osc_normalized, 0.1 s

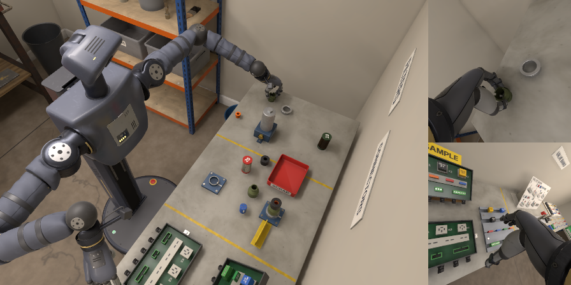R 402 -401 238, 0 0 -100, 77 -64 0, 96, tips 15 -12 123, 21 106 124, 4 106 125, -13 107 122, -28 104 102. L 454 676 36, 0 0 -100, -62 -78 0, 29, tips 15 -26 124, 24 -69 125, 6 -70 124, -10 -40 61, -21 -40 55. Base. Camera 738 -434 1141, -29 51 -81, 87 50 0

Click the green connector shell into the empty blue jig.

[0.000, 0.000, 0.000, 0.000, 0.000, 0.000, -1.00, 0.000, 0.000, 0.000, 0.000, 0.000, 0.000, 0.000, 0.000, 0.000, 0.000, 0.000, 0.000, 0.000, 0.000, 0.000, 0.000, 0.000, 0.019, 0.000, 0.000, 0.000, 0.72, 0.000, 0.000, 0.000, 0.000, 0.000, 0.000, 0.000, 0.000, 0.000, 0.000, -0.003, -0.009, -0.002, -0.001, -0.009, 0.000, 0.000, 0.000]
